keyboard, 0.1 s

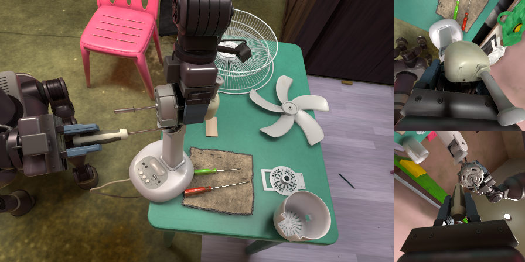R -144 411 218, 97 4 25, -20 -45 87, 25. L 23 393 297, -4 97 -24, 25 -22 -94, 74. Camera 1447, 9 86 51, 99 -10 0

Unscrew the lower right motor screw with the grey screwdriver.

R> w2 k12 q1 l3 x25 L> x9
